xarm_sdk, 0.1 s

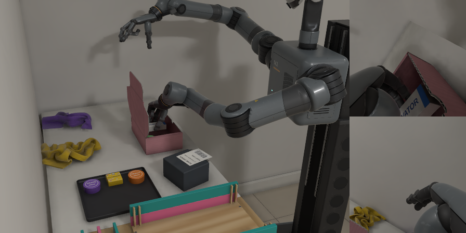R 637 -315 380, 28 27 -92, 92 19 34, 96, tips 17 -13 122, 29 106 123, 6 107 125, -13 40 67. L 583 -213 47, 34 2 -94, -21 98 -6, 31, tips 16 -21 124, 25 -68 125, 6 -69 124, -13 -42 57. Base. Camera 723 1223 736, -14 -90 -41, -99 16 0
right.set_servo_cartesian([637.1, -314.7, 380.1, 159.9, -11.3, 105.6])
right.set_gripper_position(850)
right.move_thumb(16.8, -12.9, 121.9)
right.move_index(29.1, 106.0, 123.5)
right.move_middle(5.6, 107.0, 124.6)
right.move_ring(-13.1, 40.1, 66.5)
left.set_servo_cartesian([582.7, -213.0, 47.4, -176.5, 19.5, -166.5])
left.set_gripper_position(277)
left.move_thumb(16.2, -20.5, 123.7)
left.move_index(25.4, -67.8, 124.6)
left.move_middle(5.6, -68.7, 124.4)
left.move_ring(-13.5, -42.1, 57.2)
base.move(0.0, 0.0, 0.0)

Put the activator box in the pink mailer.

right.set_servo_cartesian([636.9, -314.5, 380.2, 159.9, -11.3, 105.6])
right.move_thumb(16.8, -12.7, 121.9)
right.move_index(29.1, 105.9, 123.5)
right.move_ring(-12.9, 40.0, 67.1)
left.set_servo_cartesian([582.3, -211.9, 26.2, -176.5, 19.6, -166.5])
left.set_gripper_position(145)
left.move_thumb(16.7, -31.2, 121.8)
left.move_index(25.5, -62.9, 123.6)
left.move_middle(5.6, -64.0, 123.2)
left.move_ring(-13.2, -41.3, 57.6)
